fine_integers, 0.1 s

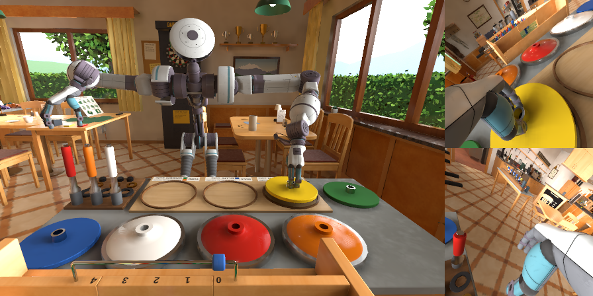R 490 -543 325, 0 0 -100, 58 -82 0, 84, tips 21 6 153, 30 110 154, 6 110 154. L 570 484 73, 0 1 -100, -98 18 0, 27, tips 22 -32 153, 30 -83 155, 6 -78 154. Base. Camera 1447 151 505, -96 2 -29, 1 100 1
49000,-54308,32533,29907,9495,-21,8363,2137,591,15314,2982,10995,15434,592,10991,15443,56972,48376,7337,-20112,24065,44,2737,2192,-3239,15339,3003,-8264,15530,556,-7767,15375,0,0,0

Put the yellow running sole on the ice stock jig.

48950,-54374,32531,29910,9496,-9,8345,2164,602,15374,2977,11012,15407,589,11013,15446,56871,48249,6682,-20111,24091,48,1248,2563,-5959,14527,2921,-6242,14921,614,-7192,15155,10,3,-1
